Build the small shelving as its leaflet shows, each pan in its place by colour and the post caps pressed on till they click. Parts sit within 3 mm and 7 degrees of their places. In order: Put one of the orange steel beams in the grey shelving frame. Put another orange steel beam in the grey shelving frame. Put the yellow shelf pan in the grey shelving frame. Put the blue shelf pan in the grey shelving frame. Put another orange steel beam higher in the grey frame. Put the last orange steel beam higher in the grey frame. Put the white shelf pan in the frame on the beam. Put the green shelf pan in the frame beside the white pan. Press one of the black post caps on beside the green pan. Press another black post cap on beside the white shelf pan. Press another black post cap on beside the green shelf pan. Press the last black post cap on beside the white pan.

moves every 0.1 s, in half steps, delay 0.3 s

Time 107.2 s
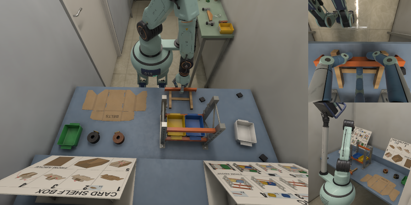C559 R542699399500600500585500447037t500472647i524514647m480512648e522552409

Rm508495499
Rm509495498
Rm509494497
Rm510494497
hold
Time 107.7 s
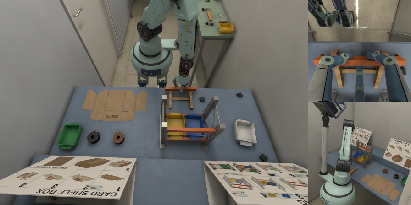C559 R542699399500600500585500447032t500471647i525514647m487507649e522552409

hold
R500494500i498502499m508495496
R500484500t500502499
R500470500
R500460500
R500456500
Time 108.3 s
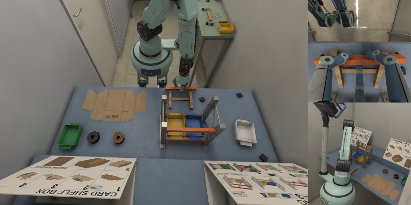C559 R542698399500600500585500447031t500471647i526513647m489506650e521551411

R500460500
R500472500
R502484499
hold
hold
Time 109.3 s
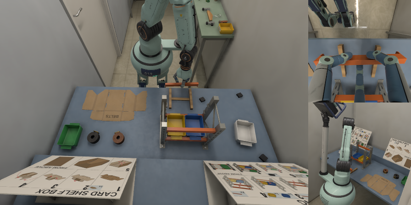C559 R542685398500600500585500447031t500471646i526513646m489507649e512544420

R500416410496498501500
R497410404496498501500
R496410403496500501500
R499414406494500499500
R500416408494500499500
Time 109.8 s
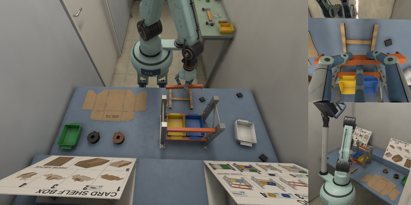C559 R541664377500600497585498448031t500471646i526513646m489507649e503539425

R499428419496500501500
R499466442
R499504467
R500514487497500500500
R500506497
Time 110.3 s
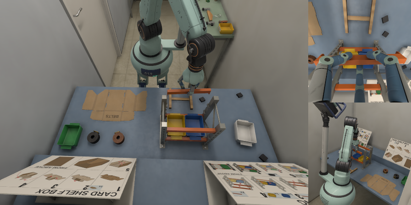C559 R541645355501600494585496448031t500471646i526513646m489507649e502540423

hold
hold
hold
R498502491498500501500
R496504485497500503500
R498504481
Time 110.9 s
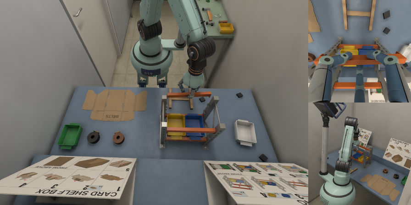C559 R541647353501600493585495448031t500471646i526513646m489507649e503541421

R498502481
R496500485
R497500493
R496500495
R496498498
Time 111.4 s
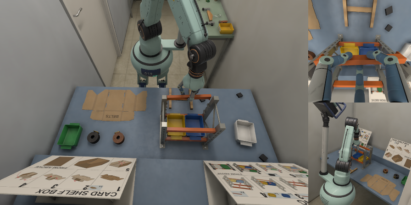C559 R540648348500600491585496448031t500471646i526513646m489507649e504542419

R497498497
R498500494500504500500
R499500486500506500500
R499500483500506500500
R500500484500504500500
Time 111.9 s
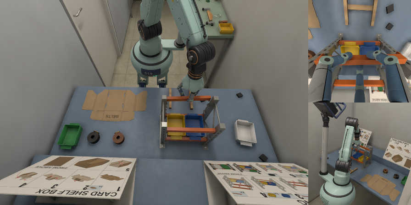C559 R539648347500600491585496448031t500471646i526513646m489507649e504542418

R500500487500504500500
hold
hold
R500498500
hold
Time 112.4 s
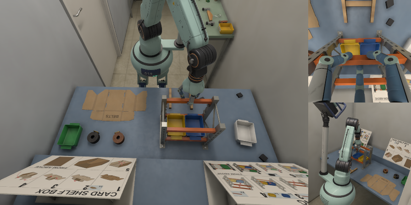C559 R539648343499600491583496444031t500471646i526513646m489507650e505544416

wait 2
R501504502
R501508502
R501510502
R500512500
R500516500497500500500
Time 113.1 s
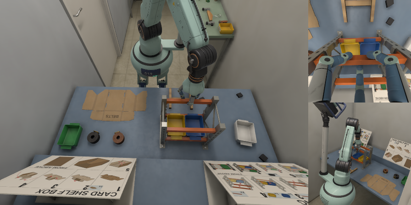C559 R540649344499600491583496444031t500471646i526513646m489507650e505544415

R500518500
R500516500500500500500
R500514500
hold
hold
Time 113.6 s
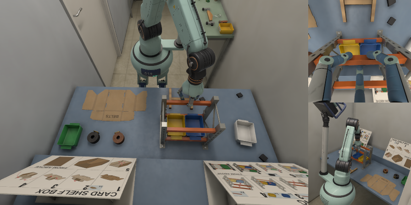C559 R540653344499600490583495444031t500471646i526513646m489507650e506545414

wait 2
Rt500501500i499501500m504497498
Rt500501500i499500500m501500500
Rt500498500i502501500m498501500
Rt500495500i504503500m497502500
Rt500488500i510507500m487507498
Rt500486500i510508500m477513496
Rt500494500i505504500m481510497
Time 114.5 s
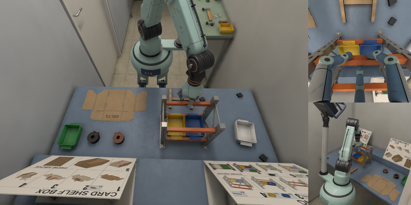C559 R540654344499600491582495444035t500469646i528514646m487508650e506545414

Rt500502500i498500500m489506499
Rt500505500m497501500
hold
R500498500t500505500i495498500m505497500
R500496503t500505500i496498500
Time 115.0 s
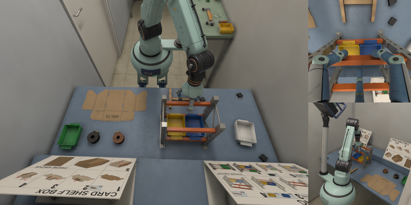C559 R540654344499600491583495444061t500461646i534519647m467519647e506545414

R501490504t500505500i496498500m505497500
R501470504t500505500i496497500m505497500
R505448503t500505500i496497500
R521432504500508500500t500502499i497498499m503498499
R545428502502518499500t500509497i489494496m512493495
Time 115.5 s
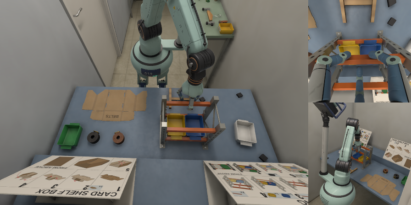C559 R540651344499600491583495444047t500468646i528516647m473516647e505544415

R581436504504532499500t500503499i496498499m505497498
R610450506504546499500t500507498i491495497m509495497
R624472508504552499500t500496502i504503502m494504503
R630492508504552499500i505503502
R631514510505552496500
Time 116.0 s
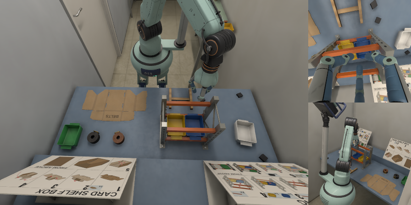C559 R556633346498600493567496426029t500476645i520511644m482510644e510544417

R626534509503552495500
R612560508502548496500
R600584506502542496500
R585602506502534496500
R573610505502530496500
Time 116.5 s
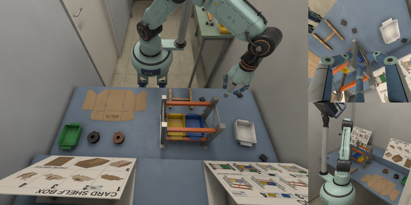C559 R590639348497600497525498403040t500472646i524514646m476514647e531558408

R571616505501528494500
R568614504499528496500
R565612504499526496500
R558602502500524497500
R545578502500518497500
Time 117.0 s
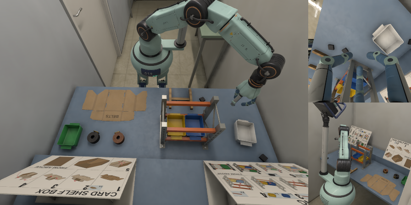C559 R611667350498600500495500400040t500472646i524514646m476514647e548578401

R527550501499512496500
R513524500
R503508500499502498500
hold
hold
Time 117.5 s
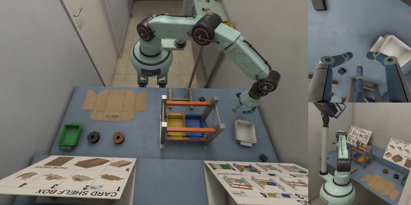C559 R621685350500600500480500402040t500472646i524514646m476514647e556594399

B501501500
B508505500
B521512500
B532519500
R504506492 B536521500
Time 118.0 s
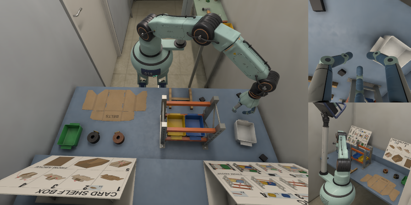C559 R622685350500600500480500402040t500472646i524514646m476514647e557593398

B529517500
B516509501
hold
hold
hold
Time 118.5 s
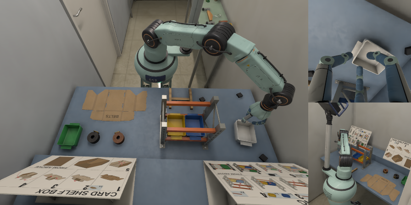C559 R631686333500600500480500402040t500472646i524514646m476514647e565594383

hold
hold
hold
hold
hold
